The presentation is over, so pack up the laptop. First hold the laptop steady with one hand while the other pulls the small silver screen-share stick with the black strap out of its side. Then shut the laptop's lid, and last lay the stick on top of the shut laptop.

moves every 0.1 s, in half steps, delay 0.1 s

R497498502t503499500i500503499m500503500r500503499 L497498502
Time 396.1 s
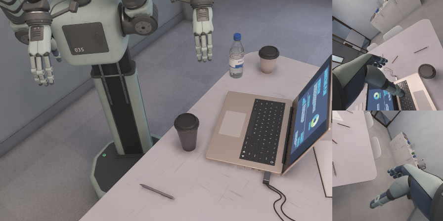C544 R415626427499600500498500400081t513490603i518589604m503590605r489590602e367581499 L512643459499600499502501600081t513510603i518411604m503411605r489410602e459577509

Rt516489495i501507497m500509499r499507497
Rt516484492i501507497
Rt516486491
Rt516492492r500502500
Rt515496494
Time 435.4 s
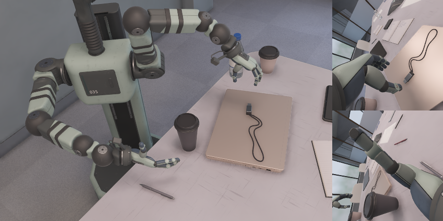C544 R479708425581486557555551434081t602501527i519596601m503598604r489598599e367700457 L553700487500600500406500534061t513498604i518424605m503424605r490423602e463633496

hold
hold
hold
hold
hold
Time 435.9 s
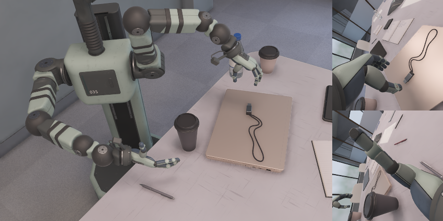C544 R479708425581486557555551434081t602501527i519596601m503598604r489598599e367700457 L553700487500600500406500535061t513498604i518424605m503424605r490423602e463633496

hold
hold
hold
hold
hold
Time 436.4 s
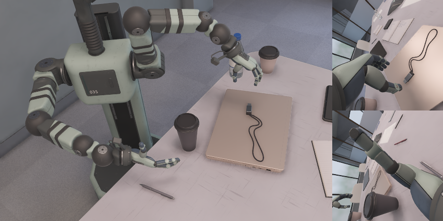C544 R479708425581486557555551434081t602501527i519596601m503598604r489598599e367700457 L553700487500600500406500535061t513498604i518424605m503424605r490423602e463633496

done
